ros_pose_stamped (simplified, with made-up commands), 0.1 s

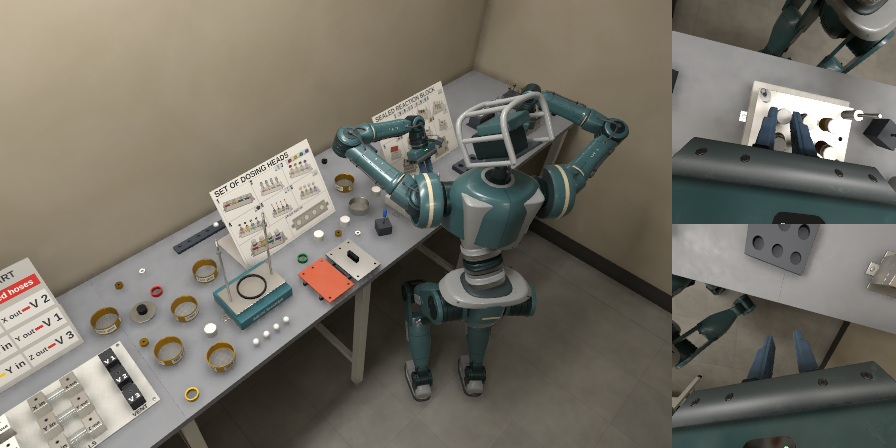R 400 -238 1005, 0 0 -100, 91 -42 0, 27. L 314 119 938, -37 -29 -88, -60 80 -1, 19. Base. Camera -1059 616 2094, 70 -7 -71, -10 -99 0
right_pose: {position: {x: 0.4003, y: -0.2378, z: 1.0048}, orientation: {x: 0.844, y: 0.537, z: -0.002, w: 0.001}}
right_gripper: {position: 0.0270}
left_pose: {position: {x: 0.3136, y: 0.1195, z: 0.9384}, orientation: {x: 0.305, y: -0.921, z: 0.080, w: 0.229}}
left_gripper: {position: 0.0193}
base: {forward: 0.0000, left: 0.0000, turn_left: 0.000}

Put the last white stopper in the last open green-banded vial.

right_pose: {position: {x: 0.4002, y: -0.2376, z: 1.0050}, orientation: {x: 0.844, y: 0.537, z: -0.003, w: 0.001}}
left_pose: {position: {x: 0.3136, y: 0.1194, z: 0.9385}, orientation: {x: 0.305, y: -0.921, z: 0.080, w: 0.229}}
left_gripper: {position: 0.0343}
base: {forward: 0.0000, left: 0.0000, turn_left: -0.001}
